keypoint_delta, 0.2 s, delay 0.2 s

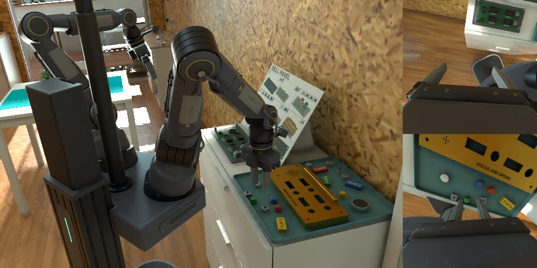R 137 604 910, -1 100 1, 63 1 -78, 32. L -225 369 1386, 29 95 10, 31 0 -95, 110. Base. Camera 1493, -3 43 90, 100 7 0

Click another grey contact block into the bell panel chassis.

R506510456510502502494500492 L500500500 B500500500
